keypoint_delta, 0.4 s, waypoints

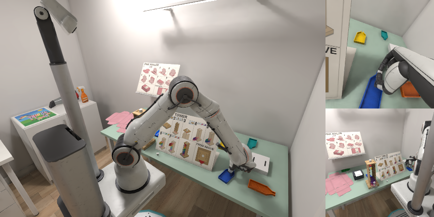R 393 753 693, -13 98 17, 82 1 58, 0, tips 24 51 154, 26 80 157, 9 64 89, -15 61 80, -31 59 73. Base. Camera 1561, -2 42 91, 100 5 0

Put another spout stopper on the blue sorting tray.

R500500500495500496505501504t500496500i499505500m500500501r500500500l501499500 B500500500
